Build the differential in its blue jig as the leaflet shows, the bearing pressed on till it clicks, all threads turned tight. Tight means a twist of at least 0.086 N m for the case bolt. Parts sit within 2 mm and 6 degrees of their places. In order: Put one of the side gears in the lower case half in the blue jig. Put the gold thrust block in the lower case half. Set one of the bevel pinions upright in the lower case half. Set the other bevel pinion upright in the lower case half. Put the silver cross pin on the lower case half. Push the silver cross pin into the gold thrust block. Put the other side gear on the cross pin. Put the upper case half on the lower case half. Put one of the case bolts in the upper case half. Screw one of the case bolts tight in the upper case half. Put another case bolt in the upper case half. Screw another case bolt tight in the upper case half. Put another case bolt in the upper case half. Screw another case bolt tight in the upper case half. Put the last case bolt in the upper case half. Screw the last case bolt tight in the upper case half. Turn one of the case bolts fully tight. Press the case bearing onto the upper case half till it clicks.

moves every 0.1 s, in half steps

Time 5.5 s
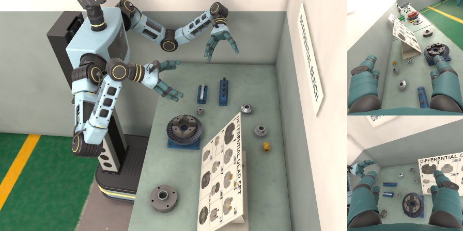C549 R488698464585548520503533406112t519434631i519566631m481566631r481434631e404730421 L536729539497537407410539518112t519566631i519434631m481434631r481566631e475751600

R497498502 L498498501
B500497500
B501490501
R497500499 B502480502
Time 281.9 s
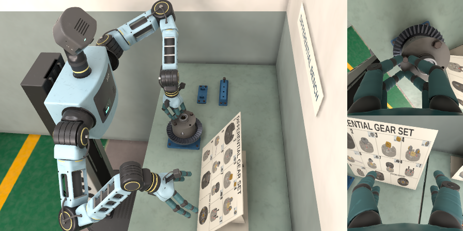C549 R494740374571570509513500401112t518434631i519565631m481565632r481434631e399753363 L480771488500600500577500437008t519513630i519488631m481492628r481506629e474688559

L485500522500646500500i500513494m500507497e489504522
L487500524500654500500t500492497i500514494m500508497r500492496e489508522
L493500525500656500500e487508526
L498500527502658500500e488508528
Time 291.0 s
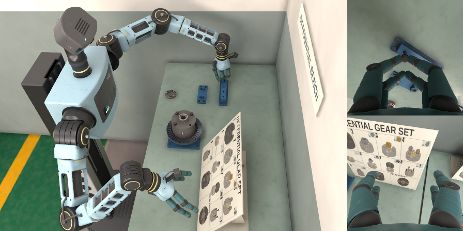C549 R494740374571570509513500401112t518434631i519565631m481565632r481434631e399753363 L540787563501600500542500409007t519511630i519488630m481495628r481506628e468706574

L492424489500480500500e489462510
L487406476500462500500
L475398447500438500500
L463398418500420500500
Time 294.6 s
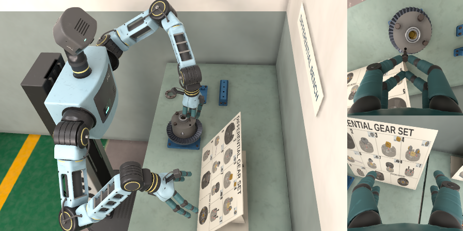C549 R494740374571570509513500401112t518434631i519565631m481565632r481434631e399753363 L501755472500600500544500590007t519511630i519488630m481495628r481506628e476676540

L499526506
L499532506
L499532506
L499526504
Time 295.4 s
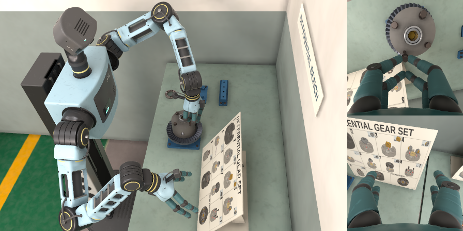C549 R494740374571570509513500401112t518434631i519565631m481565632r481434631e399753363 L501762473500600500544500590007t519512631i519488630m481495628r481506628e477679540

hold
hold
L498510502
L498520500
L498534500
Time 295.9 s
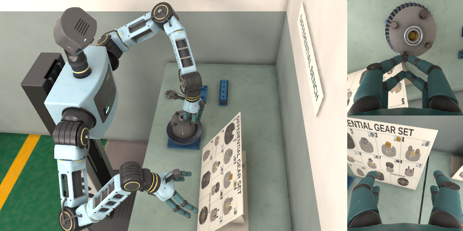C549 R493740374571570509513500401112t518434631i519565631m481565632r481434631e399753363 L501764473500600500544500590007t519512631i519488630m481495628r481506628e477679539

L500540500
L500538500
L498528500498506500500
L496518497498530500500
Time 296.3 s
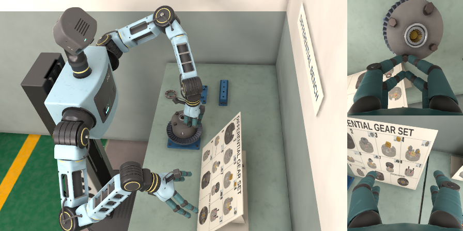C549 R494740374571570509513500401112t518434631i519565631m481565632r481434631e399753363 L502770472500600500544500590007t519512631i519488630m481495628r481506628e479682538

L491508495498562498500
L487502492500596498500
L483502490500620500500e506514497
L479502493500634500500e504512499
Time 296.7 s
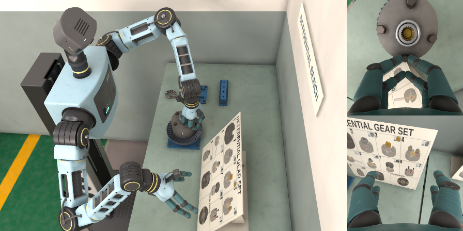C549 R493740373571570509513500401112t518434631i519565631m481565632r481434631e399753363 L500771470500600500577500563007t519511630i519488630m481495628r481506628e480684538

L477500495500642500500
L474500499500644500500
L474500503500646500500
L475500507500646500500
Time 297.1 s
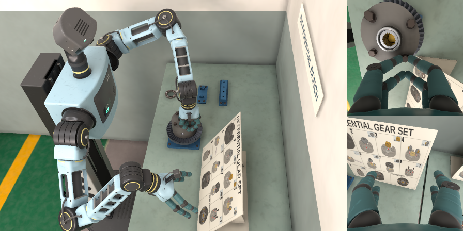C549 R493740373571570509513500401112t518434631i519565631m481565632r481434631e399753363 L497771469500600500600500491007t519511631i519488630m481495628r481506628e480686539

L476500513500646500500
L478500517500646500500
L481500521500642500500e499510522
L485500522500630500500
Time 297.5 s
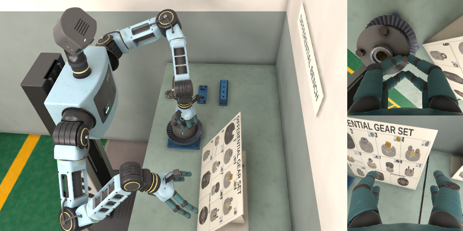C549 R493740374571570509513500401112t518434631i519565631m481565632r481434631e399753363 L493771471500600500564500423007t519511631i519488630m481495628r481506628e480689542

L489500522500612500500t500490496i500518492m500512494r500488494
L494496517500576500500t500496499i500506498m500504498r500496498
L497494510t500501500i500499500m500499500r500501500
L499494506t500503500i500496500m500497500r500503500
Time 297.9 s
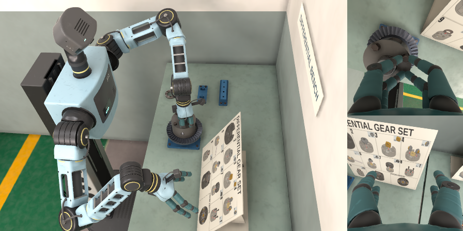C549 R494740374571570509513500401112t518434631i519565631m481565632r481434631e399753363 L492770473500600500519500402009t519513631i519488631m481494629r481507628e480690545

Lt500503499i500495500m500496500r500504500
L498496502500502500500
Li500499500
hold
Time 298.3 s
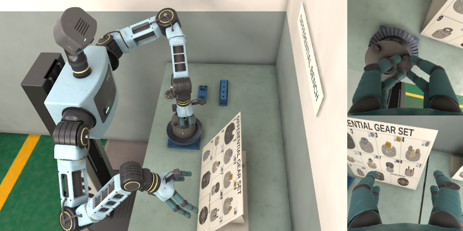C549 R494740374571570509513500401112t518434631i519565631m481565632r481434631e399753363 L492770474500600500517500401016t519516630i519484631m481490629r481511628e480689545

Lt500501500i500499500m500495501r500504501
L498498502t500502501m500493502r500506502
L498488502i500498501m500493502r500506502
L501478504500494500500m500495502r500505502
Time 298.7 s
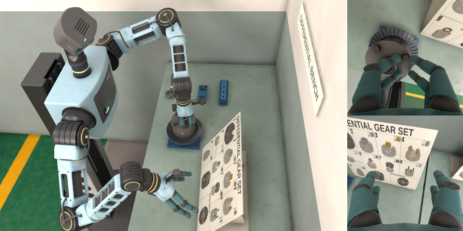C549 R494740374571570509513500401112t518434631i519565631m481565632r481434631e399753363 L492769474500600500517500401019t519518631i519483631m481485630r481516630e480689545

L509476509500468500500i500498500m500496501
L519478518500436500500i500499500
L523486523500400500500e492484513
L526492527500376500500r500501500e491484511
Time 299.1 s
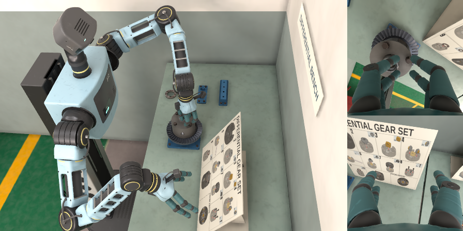C549 R494740374571570509513500401112t518434631i519565631m481565632r481434631e399753363 L495766476500600500550500414020t519518631i519482631m481482631r481518631e479688547

L524500525500374500500e493486509
L521504521500386500500i500501500m500501500r500499500e497492504
L516510514500420500500r500499500e500498500
L507516509t500494500i500505500m500505500r500495500
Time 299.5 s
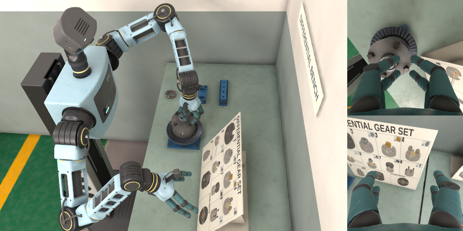C549 R494740374571570509513500401112t518434631i519565631m481565632r481434631e399753363 L499767479500600500589500455019t519518631i519482631m481482631r481517631e478686548

L503518504r500495500
L498518502t500494500i500505500m500505500r500495500
L498516502t500496500i500505500m500505500r500495500
L498512502500506500500t500497499i500503499m500503499r500497499
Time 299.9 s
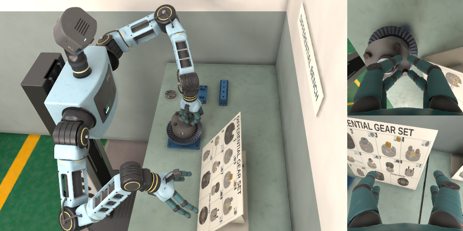C549 R494740374571570509513500401112t518434631i519565631m481565632r481434631e399753363 L499770479500600500591500459007t519511631i519488631m481487631r481513631e478687548

L502508500500532500500t500495498i500507497m500507497r500492497
L507504495500566500500t500493496i500511495m500512494r500487494
L511502490500604500500t500493497i500512495m500514494r500485494
L512502486500630498500i500508496
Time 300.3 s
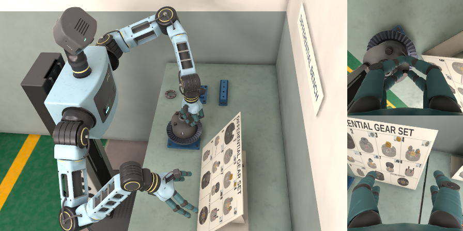C549 R494740374571570509513500401112t518434631i519565631m481565632r481434631e399753363 L500770478500600500570500429000t519507629i519494628m481488630r481512631e479689547

L510502483500646498500t500502501i500498501m500504499r500495498e508516485
L505500479500654498500i500497501m500503499r500496498e508516483
L501500478500658500500i500497501e508516481
L495500478500658500500t500499500i500501500m500505498r500493498e508518483
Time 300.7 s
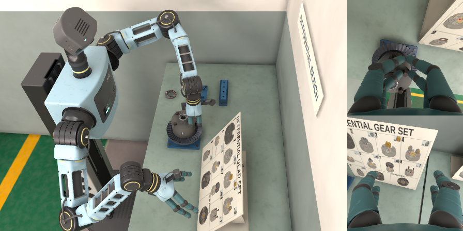C549 R494740374571570509513500401112t518434631i519565631m481565632r481434631e399753363 L502770474500600500495500400000t519508630i519492629m481488630r481514631e480691544

L489500479500658500500t500496498i500506497m500511496r500487495e506516487
L485500480498658500500t500494497i500509496m500513494r500485494e506514485
L480500485498658500500
L478500489500658500500t500502501i500498501m500504499r500494498
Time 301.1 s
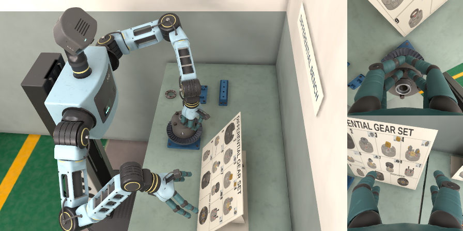C549 R494740373571570509513500401112t518434631i519565631m481565632r481434631e399753363 L500771471500600500421500438000t519506629i519494628m481488630r481513631e481693542

L475500493500658498500i500497501m500503499r500496498
L473500498500658498500
L472500504500660500500t500499500i500501500m500505498r500493498e499506510
L473500510500658500500t500496498i500507497m500511495r500488495e499508510
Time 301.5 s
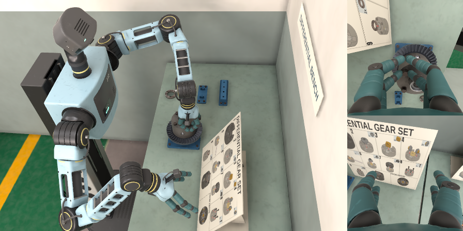C549 R493740374571570509513500401112t518434631i519565631m481565632r481434631e399753363 L496771470501600500402501520000t519508630i519492629m481487631r481513631e482695542

L476500513500658500500t500494497i500509496m500514494r500485494e498504514
L478500517500656500500r500486494
L483498520500642500500t500501501i500498501m500504499r500495499
L487498520500622500500t500503501i500497501m500503499r500497499
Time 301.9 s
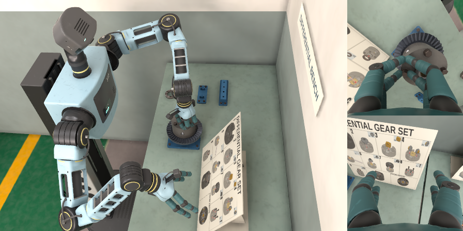C549 R493740374571570509513500401112t518434631i519565631m481565632r481434631e399753363 L493771472501600499448501585000t519507629i519493629m481487631r481512631e481696545

L492496515502582502500t500504501i500495501m500502499r500499499
L495494509t500507501i500493502m500499500r500503500
L497494504500518500500t500508501i500491502m500497500r500505500
L498494502500506500500t500507501m500497500r500505501
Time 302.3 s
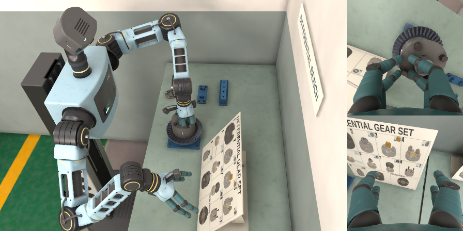C549 R494740374571570509513500401112t518434631i519565631m481565632r481434631e399753363 L492770473500600500472500596013t519515631i519486631m481484631r481515631e481697547

hold
hold
Lr500501500
hold
hold
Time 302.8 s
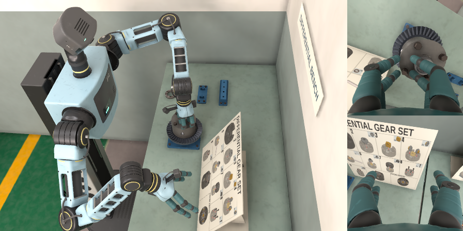C549 R494740374571570509513500401112t518434631i519565631m481565632r481434631e399753363 L493770473500600500473500596018t519517631i519483631m481482631r481517631e481696547

L500496498500468500500
L503492492500434500500
L506492487500394500500e502488484
L512494484500368500500e503488477
